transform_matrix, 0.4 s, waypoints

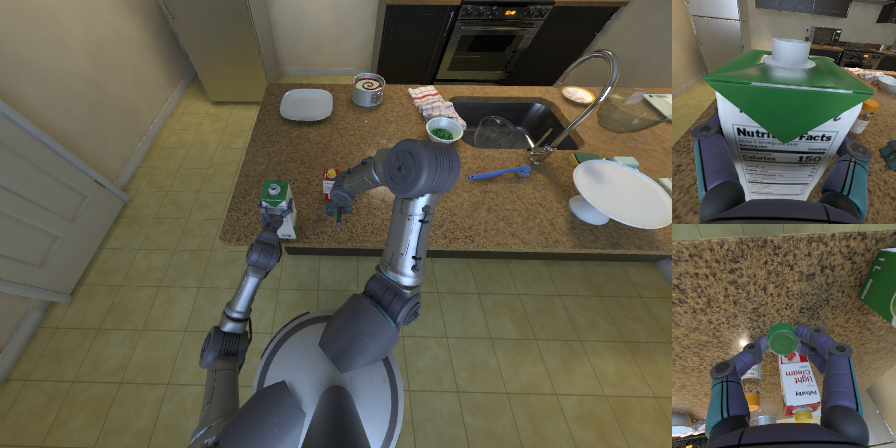R 299 -310 1015, 24 -7 -97, 67 74 11, 19, tips 0 -17 95, 8 14 97, -8 13 97. L 409 -184 1090, 68 -73 -10, -73 -68 0, 60, tips 0 35 96, 8 -36 97, -8 -36 97. Camera 28 -45 1605, 36 -34 -87, -69 -72 0
right matrix: -0.706 0.668 0.236 0.299 0.672 0.736 -0.074 -0.310 -0.223 0.107 -0.969 1.015; gripper: 0.019; thumb: 0.000 -0.017 0.095; index: 0.008 0.014 0.097; middle: -0.008 0.013 0.097
left matrix: 0.070 -0.731 0.678 0.409 -0.076 -0.682 -0.727 -0.184 0.995 -0.001 -0.103 1.090; gripper: 0.060; thumb: 0.000 0.035 0.096; index: 0.008 -0.036 0.097; middle: -0.008 -0.036 0.097

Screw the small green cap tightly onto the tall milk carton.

right matrix: -0.924 0.249 0.290 0.364 0.237 0.969 -0.075 -0.247 -0.300 -0.001 -0.954 1.098; gripper: 0.004; thumb: 0.000 0.003 0.087; index: 0.008 -0.002 0.090; middle: -0.008 -0.002 0.090
left matrix: 0.071 -0.732 0.678 0.409 -0.076 -0.682 -0.728 -0.185 0.995 0.000 -0.104 1.089; gripper: 0.045; thumb: 0.000 0.005 0.090; index: 0.008 -0.009 0.094; middle: -0.008 -0.009 0.093
